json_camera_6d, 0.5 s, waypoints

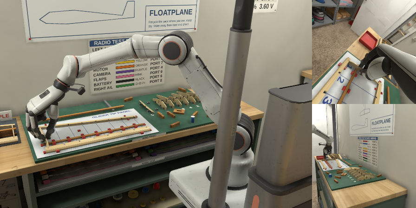R -431 122 1239, -7 91 40, -85 16 -51, 0, tips 21 56 177, 34 78 178, 9 76 179, -14 59 84, -31 58 76. Camera 669, 4 -92 -40
{"arm": {"position": [-0.431, 0.122, 1.239], "rotation": [0.527, 0.378, -0.761, -0.847, 0.156, -0.509], "gripper": 0.000, "thumb": [0.021, 0.056, 0.177], "index": [0.034, 0.078, 0.178], "middle": [0.009, 0.076, 0.179], "ring": [-0.014, 0.059, 0.084], "little": [-0.031, 0.058, 0.076]}}

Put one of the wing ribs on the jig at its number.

{"arm": {"position": [-0.431, 0.113, 1.235], "rotation": [0.527, 0.378, -0.761, -0.847, 0.156, -0.509], "gripper": 0.006, "thumb": [0.021, 0.053, 0.177], "index": [0.034, 0.082, 0.178], "middle": [0.009, 0.080, 0.179], "ring": [-0.014, 0.059, 0.084], "little": [-0.030, 0.058, 0.076]}}
